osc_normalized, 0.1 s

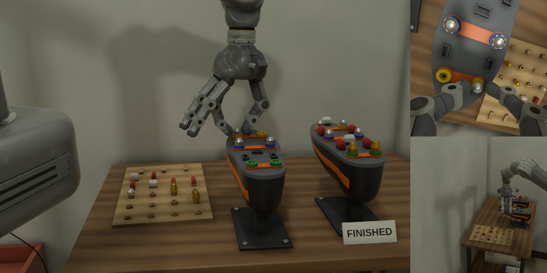R 653 -78 180, -5 4 -100, -68 73 7, 20, tips 0 -23 176, 30 110 168, 0 20 178, -30 110 168. Base. Camera -159 -379 427, 86 40 -30, 41 -91 -3

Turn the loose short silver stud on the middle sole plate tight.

[-0.001, 0.000, 0.006, 0.000, 0.000, 0.181, 0.73, 0.000, 0.000, 0.000, 0.000, 0.000, 0.000, 0.000, 0.000, 0.000, 0.000, 0.000, 0.000, 0.000, 0.000, 0.000]
